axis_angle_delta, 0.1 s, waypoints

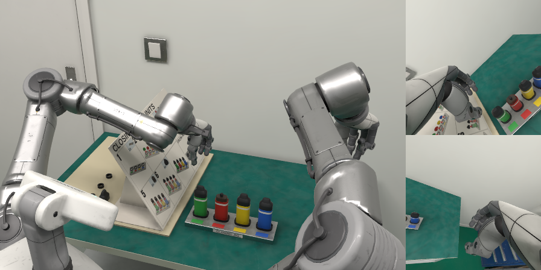R 624 -249 411, 0 0 -100, 100 0 0, 39, tips 14 23 134, 25 78 135, 6 78 135, -11 43 72. L 626 185 227, 4 7 -100, -96 -27 -6, 38, tips 14 -24 134, 26 -78 135, 7 -78 135, -11 -43 71. Base. Camera -204 -595 959, 64 59 -50, 68 -73 0

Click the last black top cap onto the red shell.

right position: 0.0 0.0 0.0; rotation: -0.95 -0.29 -0.08 0.1; gripper: 3.9; thumb: 0.0 0.0 0.0; index: 0.0 0.0 0.0; middle: 0.0 0.0 0.0; ring: 0.0 0.0 0.0
left position: -1.6 3.8 3.1; rotation: -0.04 0.08 -1.00 8.0; gripper: 3.9; thumb: 0.0 0.0 0.0; middle: 0.0 0.0 0.0; ring: 0.0 0.0 0.0
base: 0.0 0.0 0.0
